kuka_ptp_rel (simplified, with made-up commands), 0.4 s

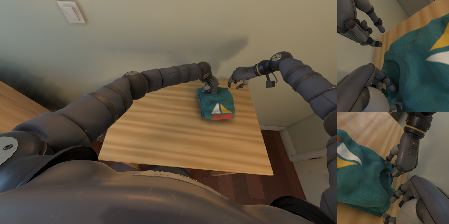R joints 70 36 -79 53 110 -63 -81, 652 -240 888, 13 -6 -99, 10 99 -5, 14, tips 15 26 124, 15 68 126, 6 43 75, -10 40 66, -21 39 60. L joints 65 -2 -83 49 60 -47 -3, 629 -104 835, 7 15 -99, -56 82 8, 14, tips 15 -26 124, 15 -67 125, 6 -44 74, -10 -40 66, -22 -39 60. Torso joints 737. Camera 115 14 1431, 48 11 -87, 22 -98 0

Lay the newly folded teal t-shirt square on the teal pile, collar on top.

R: GRIP(14.3)
L: PTP_REL {A1 0.13, A2 -0.16, A3 -0.43, A4 -0.40, A5 0.44, A6 0.33, A7 -0.10}
L: GRIP(10.2)
L: SET_thumb({thumb_x -0.1, thumb_y -4.1, thumb_z 0.0})
L: SET_index({index_x 0.1, index_y 3.7, index_z 0.1})
